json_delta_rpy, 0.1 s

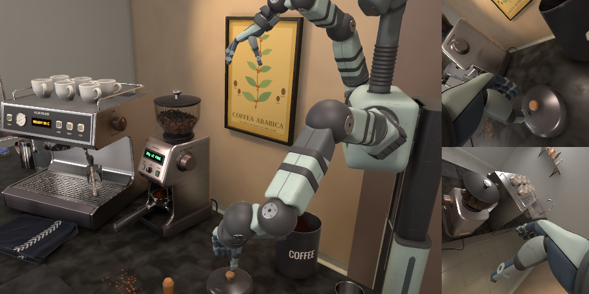R 466 53 476, 0 0 -100, 100 0 0, 81, tips 13 -10 103, 18 89 104, 3 90 105, -11 90 102. L 407 502 83, 3 -5 -100, -49 87 -6, 38, tips 12 -14 104, 17 -64 105, 4 -64 105, -10 -65 102. Camera 270 1164 613, 22 -91 -35, -97 -24 1

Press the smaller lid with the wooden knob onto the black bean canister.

{}
